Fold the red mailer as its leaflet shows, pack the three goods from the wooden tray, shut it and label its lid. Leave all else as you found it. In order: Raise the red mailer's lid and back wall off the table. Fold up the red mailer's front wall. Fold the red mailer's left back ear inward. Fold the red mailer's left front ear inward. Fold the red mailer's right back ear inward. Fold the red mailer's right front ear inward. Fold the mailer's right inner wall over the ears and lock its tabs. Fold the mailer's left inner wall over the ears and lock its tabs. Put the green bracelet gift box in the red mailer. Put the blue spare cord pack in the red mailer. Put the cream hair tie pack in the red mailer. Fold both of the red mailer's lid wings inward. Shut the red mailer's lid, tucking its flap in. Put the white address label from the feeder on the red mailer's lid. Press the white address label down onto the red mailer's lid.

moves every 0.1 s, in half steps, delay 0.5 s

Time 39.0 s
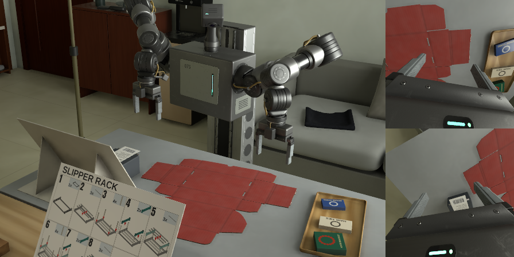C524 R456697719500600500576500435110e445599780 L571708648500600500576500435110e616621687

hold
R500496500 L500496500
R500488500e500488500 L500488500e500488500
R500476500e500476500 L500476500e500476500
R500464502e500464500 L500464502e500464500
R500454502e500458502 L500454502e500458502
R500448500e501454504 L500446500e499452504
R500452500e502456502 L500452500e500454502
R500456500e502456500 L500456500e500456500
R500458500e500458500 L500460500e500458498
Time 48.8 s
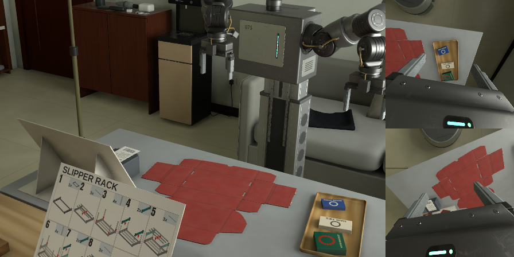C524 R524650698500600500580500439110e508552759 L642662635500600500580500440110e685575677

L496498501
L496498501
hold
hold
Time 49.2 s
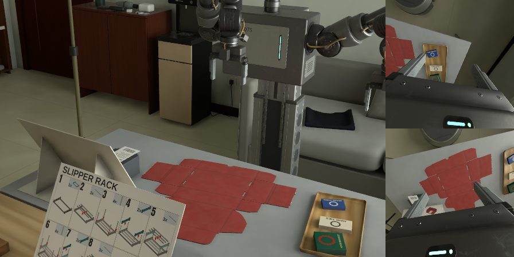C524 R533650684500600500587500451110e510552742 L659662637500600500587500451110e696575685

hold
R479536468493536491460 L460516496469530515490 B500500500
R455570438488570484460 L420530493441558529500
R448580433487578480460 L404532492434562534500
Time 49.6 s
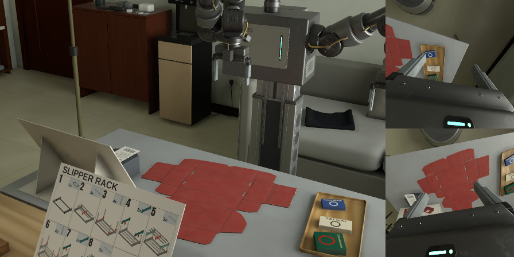C524 R534650682500600500588500453110e510552740 L661662638500600500588500453110e697575686

R457566442488566484460e419570461 L418524491445552529500e574618532
R464558450490558486460e430566468 L430522493451546526500e549582536
R465558452490556484460e434572471 L432520495451546525500e538558539
R465556454490554484460e435576475 L432520495453546525500
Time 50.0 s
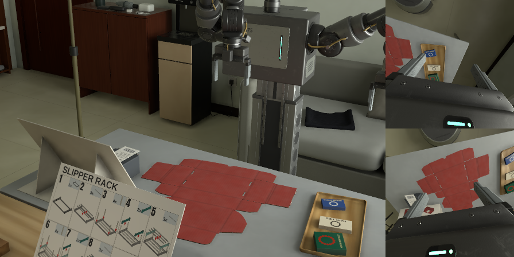C524 R533652680502600498584498446110e507554738 L659663637497600494585499447110e700577687

R465558454492552485460 L434522493453546525500
R462566447493556481463 L430526481455544513500
R458580436490568476500 L420536459460542487500
R452592431490576472500 L409544439469536465500
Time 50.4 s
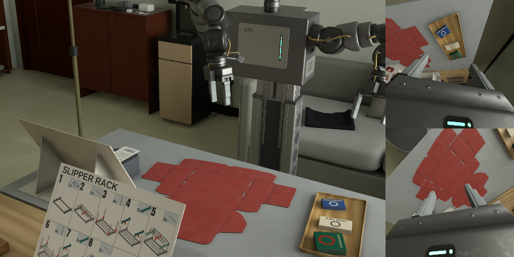C524 R523668667511598487543483411059e488572728 L640669636463583459556484419100e718603697

R450596431491574470500 L408544428475530451500e399678360
R450594435491570470500 L412540429478524448500e365638360
R452594435491572470500 L407540434476528446500e343584369
R452598435491574468500 L401550445478532446500e346534388
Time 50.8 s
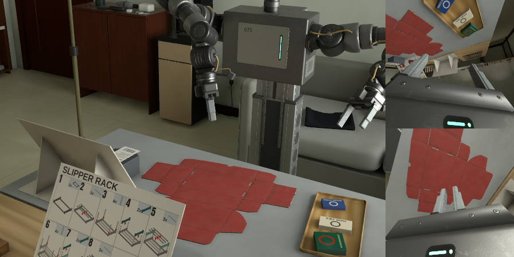C524 R517679658516596477509476403009e480584724 L628673634441564451535465413100e720610698

R454602434490572464500 L396560465481544454500e373506419
R454604432488570464500 L393570485484556463500e395514446
R454604432488568464500 L393578499487560467500e401534464
R459592439489562466500 L392580505489562470500e400534469
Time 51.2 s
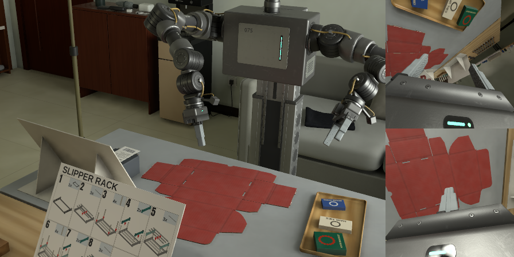C524 R506701642519590461449475418000e470612721 L607683619451572451496442419100e695645666

R474558461493538479500 L392580503491562470500e393530474
R492520485 L393578495489560470500
R501498496498502500500 L396574477484560463500
L401572460478562458500
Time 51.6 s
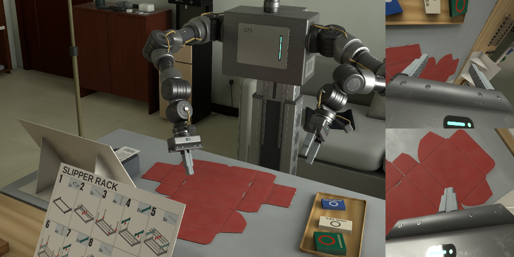C524 R497719631517584448414487450000e469631720 L587694613459579454458439433100e676647655

L403570446477562454500
L408568441475558453500
L425554447478548462500
L442544456483540469500
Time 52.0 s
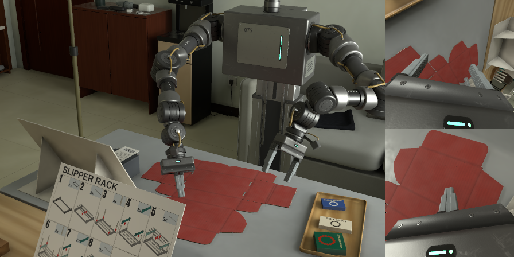C524 R492732622514579440403500478000e475648719 L562711612459585467419450470100e645654648

L455534462486532475500
L470524473489522482500
L485514481491512490500
hold
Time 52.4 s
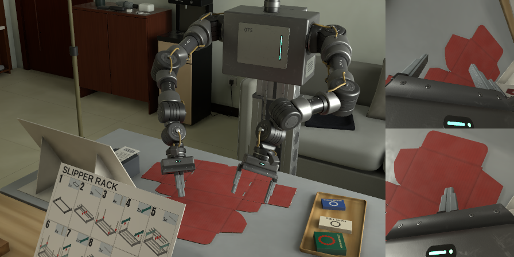C524 R492732622514579440402500478000e475647719 L544724603472591468404474511100e619651648

hold
hold
hold
R502520498 L502518498
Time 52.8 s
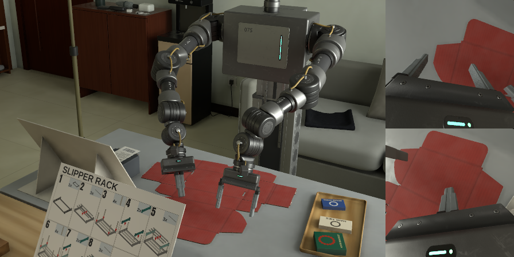C524 R492732622514579440403500478000e475647719 L533731596481592465407494536100e592649657

R505540497 L503534496
R507546497 L497534493498498502500e467526531
R502532498 L500530498500498500500e473520526
R502520500 L503530505e490518513
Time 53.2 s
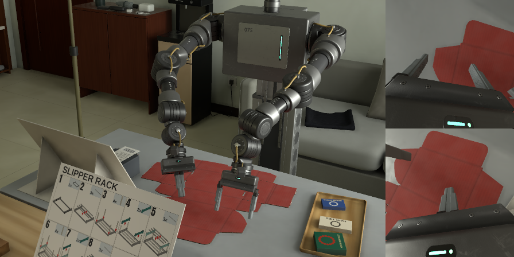C524 R492732622514579440403500478000e475647719 L533731594481591463408496538100e589649659

R502512502 L503526509e503518505
L498512500e509512497
Le504504499
hold
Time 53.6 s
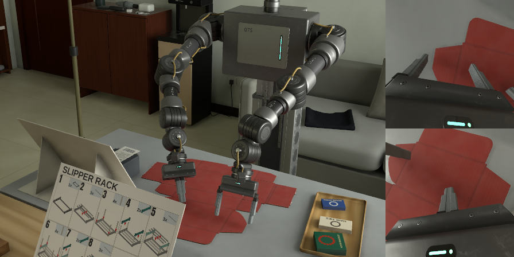C524 R492738622514579440403500478000e479652718 L532736594481591463407496538100e584652663

hold
R502514502 L498504498
L496504497e506506499
L488504500e502504500
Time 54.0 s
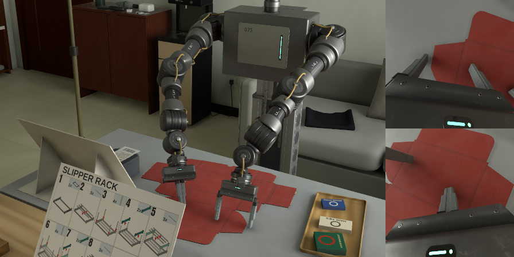C524 R492740622513578439403499478000e480654718 L533740595482591463407497537100e583655665

L481504503
L483504503
L488502502e504506499
L494498501502500502500e518510491
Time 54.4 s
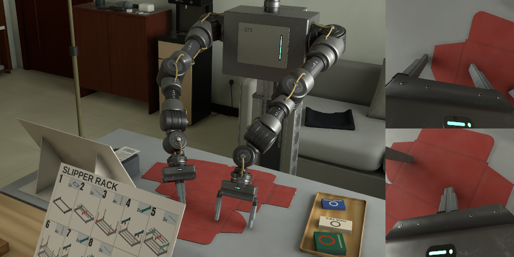C524 R492740622513578439403499478000e480654718 L533740595482591463407497537100e583655665

L496492499503500507500e529512484
L494482497504500513500e542510476
L494474499505502517500
L494470501507502519500
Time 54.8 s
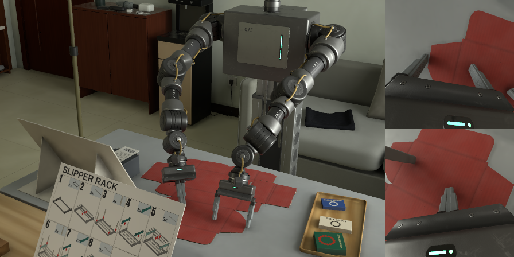C524 R492740622513578439403499478000e480654718 L531740595483591463407497537100e583656665

L493470503509502520500
L491470503509500520500
R502514502 L491476503508500515500
L501506496500500498500
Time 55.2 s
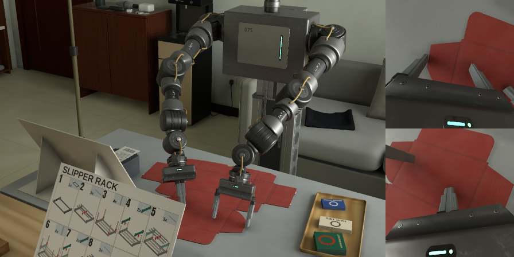C524 R492740622513578439403499478000e480654718 L531739595479591464407493536100e588658662

L507538493493500479500
L511550492488500472500
L513544492488500474500e440494531
L505526497493500483500e460498524
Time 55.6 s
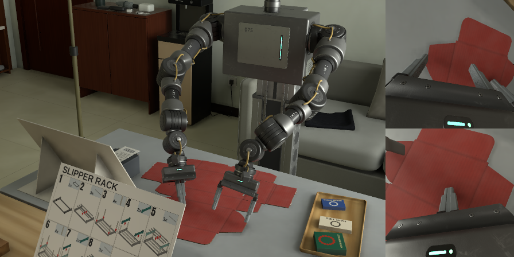C524 R492740622513578439402499478000e480654718 L529732596467589469409479536100e599660658

L491508503499500496500e478496513
L488486502504500511500e524504488
L492468499510500526500
L496452499520500550500
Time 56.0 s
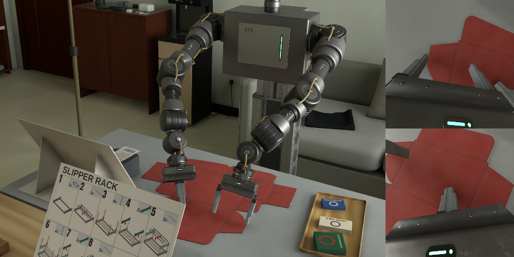C524 R492740622513578439403500478000e480654718 L531737595475591466408488537100e592658660

L504444499531500570500
L509442495537502581500
L507450495535504581488
L496474501529504559500
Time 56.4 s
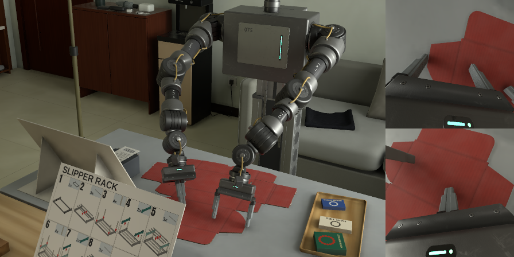C524 R492740622514578439403500478000e480654718 L531739595479591465407493537100e589658662

L491492503517504531500e456456495
L485496493508502515500e456460497
L489500494506502511480e482484499
L486516510507506505500e487502506
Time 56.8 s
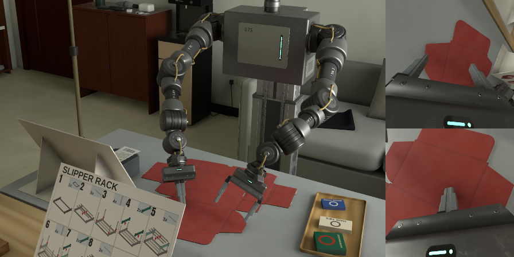C524 R492740622513578439403499478000e480654718 L531727595436575483424442530100e613664654

L479532517505504497472e471506514
L482536509
L496530499499500496470
L511526492
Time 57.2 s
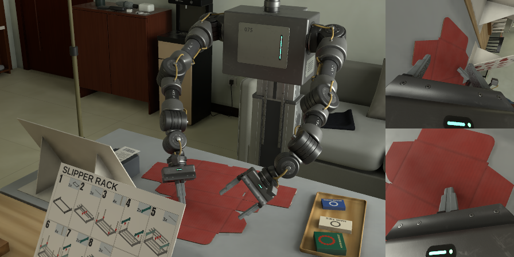C524 R492740622514578439403500478000e480654718 L529724595421560491440424524088e607658654

L516522490500500500468
L518524491
L515522492
L513522494
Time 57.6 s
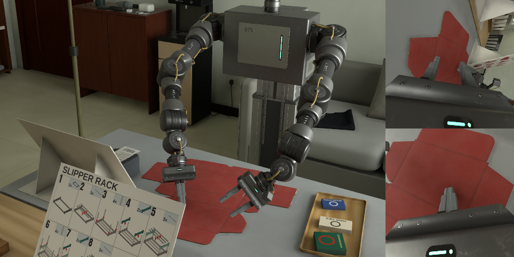C524 R492740622513578439403499478000e480654718 L526728597420560495441423523046e602659656

L511518494
L507514495
L505510495
hold
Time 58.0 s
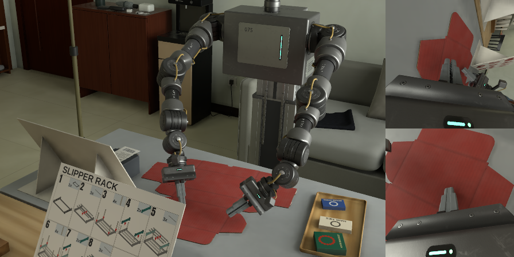C524 R492740622513578439403499478000e480654718 L529733596420560495440423524000e601662657

hold
hold
hold
R500516502 L501492496492498487540e546470467
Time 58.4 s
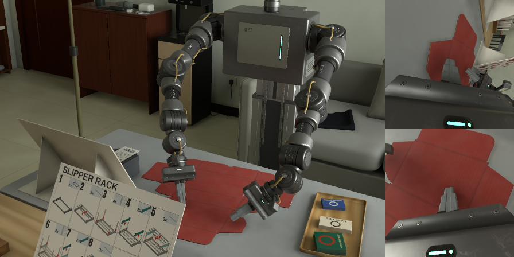C524 R492740622513578439403499478000e480654718 L532736595421560495440423524000e602665658

R500520502 L505480497486498471540e571450451
R498520502 L507468495478502458540
L504484499474500447540
L499494496471498439540
L501508494470498436540
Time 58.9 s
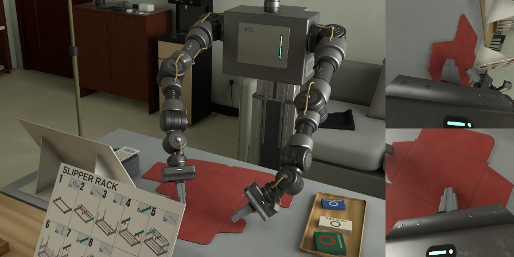C524 R492740622513578439403500478000e480654718 L532737595420560495440423524000e602665659

L502518490473498441540
L499528492477498452540
L496532497483498467529
L496532499
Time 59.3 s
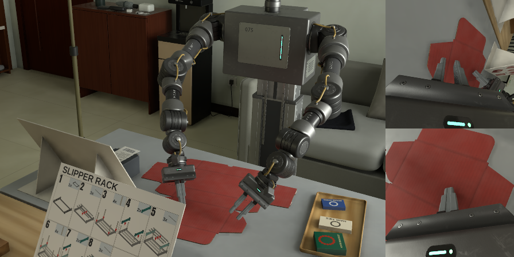C524 R492740622514578439403499478000e481655718 L533732595439578485423446532028e611655651

L496528497497498495500
L492524497
Re508510499 L486518502e475518526
L479510505e480510523
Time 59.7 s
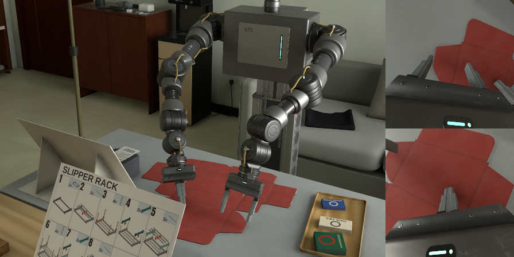C524 R492740622514578439403500478000e481655718 L534734594473591468408487538085e592649657

L477504506e487502516
L487508504e498500502
L492504501502500500500e505492493
L494498501504500503500e513484484
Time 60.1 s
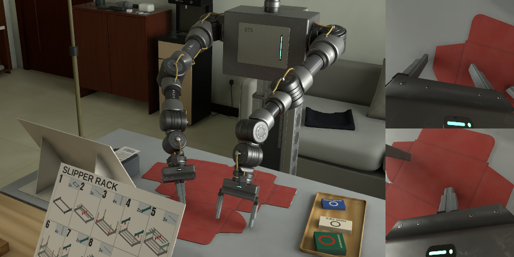C524 R492740622514578439403500478000e480655718 L533740594480591464407494537100e580656667

L496494501505500507500e527476470
L494484501506500513500
L492472501507502517500
L488464500509502520500
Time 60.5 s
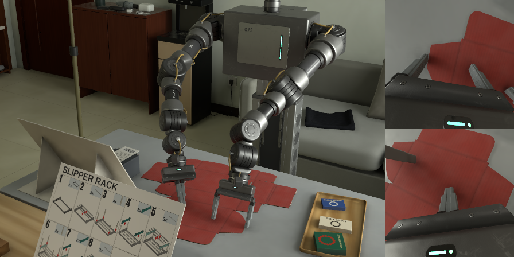C524 R492740622514578439403500477000e480655718 L530740595481591463407495537100e579655668

L488466500509500520500
L486470502509500520500
L488478502508500515500
L492488497
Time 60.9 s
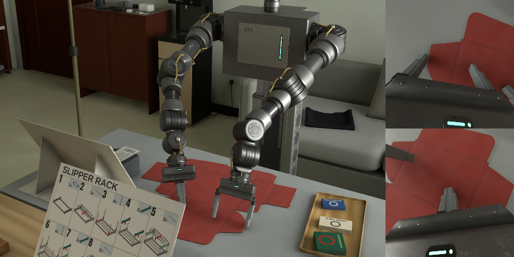C524 R492740622514578439403500477000e480654718 L531739595477591465407491537100e584651663

L497498495
L497502495500502502500
hold
L501504496500500500500
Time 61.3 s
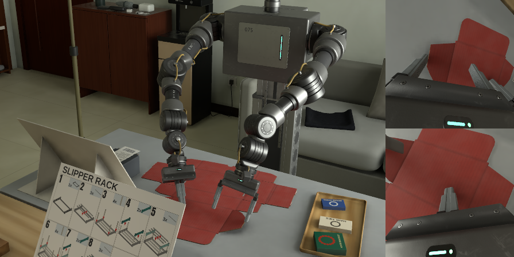C524 R492740622514578439403500478000e480655718 L529732596465589470410477536100e596645654

L502506498500498498500
L517522497494498487500
L531538495488500476500
L525546496488500474500
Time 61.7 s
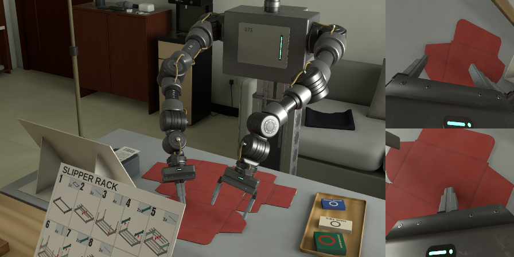C524 R492740622514578439403500477000e481655718 L528730596462588472411473536100e598644653

L509544497489500478500
L498538500494500487500
L492526499497500491500
L486514500
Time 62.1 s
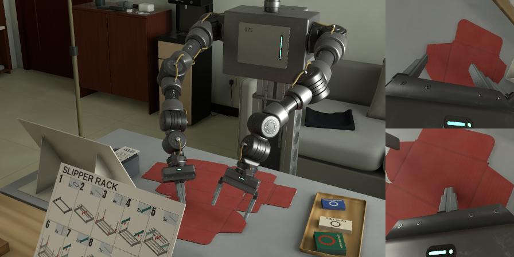C524 R492740622514578439403500477000e481655718 L530731596465589470410476536100e598644653

L479510507
L479508507
hold
L490508500
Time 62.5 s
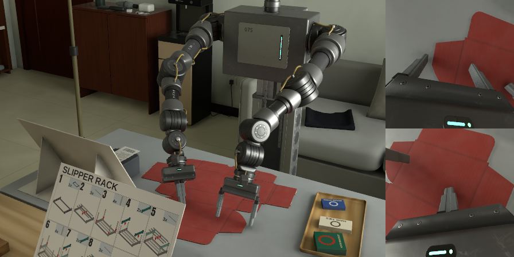C524 R492740622514578439403500477000e481655718 L533740596478590463408493538100e588650660

hold
hold
L492502501
L492498501503500507500
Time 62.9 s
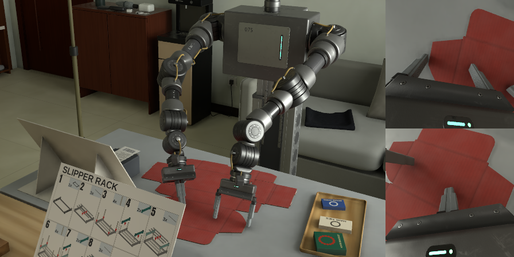C524 R492740622514578439403500478000e481655718 L531740597481591462407496537100e584652663

L492490501505500509500
L492484501506502511500
L490480500506502513500
L490480500506500515500
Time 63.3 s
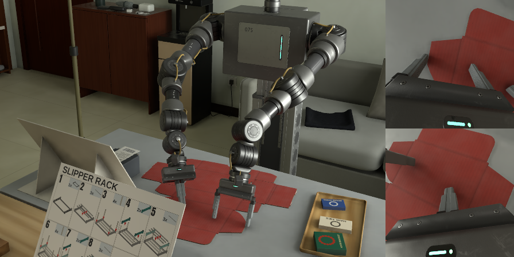C524 R492740622514578439403500478000e481655718 L531740597481591462407496537100e583652664

L490486500504500511500
hold
hold
hold
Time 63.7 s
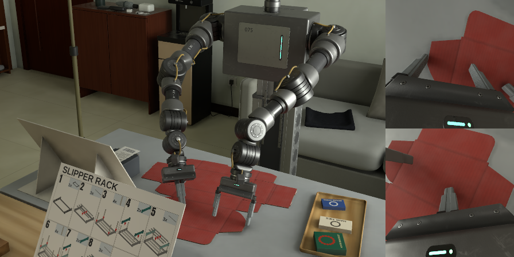C524 R492740622514578439403500478000e480655718 L531738597478590464407492537100e588649660

L490500500501502504500
L488496502503502507500
L486488502504500511500
L485482504506500513500
